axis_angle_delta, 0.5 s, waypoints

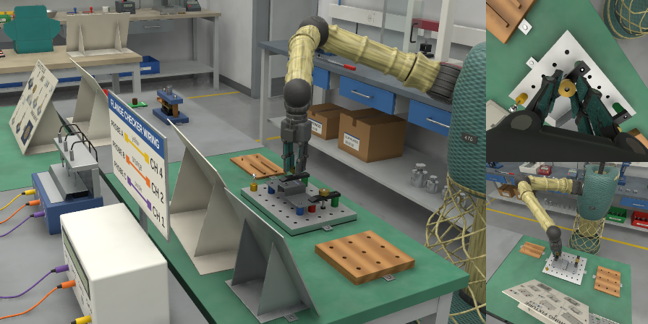R 765 -184 97, -1 1 -100, -44 90 1, 27. Camera 1745 1141 753, -48 -80 -37, -86 51 1

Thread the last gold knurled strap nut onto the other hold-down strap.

position: 0.0 0.0 -0.6; gripper: 0.0
